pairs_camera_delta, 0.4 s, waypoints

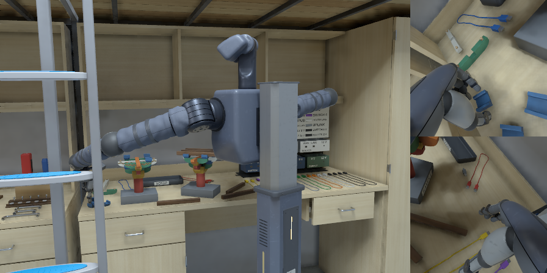R 242 115 1791, -4 99 -15, -77 7 64, 96, tips 15 -12 123, 21 106 124, 4 106 125, -13 107 122, -28 104 102. L -531 290 1574, 2 99 12, -3 12 -99, 26, tips 15 -19 125, 15 -75 126, 6 -43 73, -10 -41 64, -21 -40 58. Base. Camera 478, -2 -99 -11

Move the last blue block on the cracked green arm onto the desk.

R: position x=+0 y=+0 z=+0 thumb thumb_x=+0 thumb_y=+0 thumb_z=+0 | L: position x=+23 y=-141 z=-17 rotation rx=+0.0 ry=-1.3 rz=+0.0 grip=+1 thumb thumb_x=+0 thumb_y=+0 thumb_z=+0 index index_x=+0 index_y=+0 index_z=+0 middle middle_x=+0 middle_y=+0 middle_z=+0 ring ring_x=+0 ring_y=+0 ring_z=+2 little little_x=+1 little_y=+1 little_z=+2
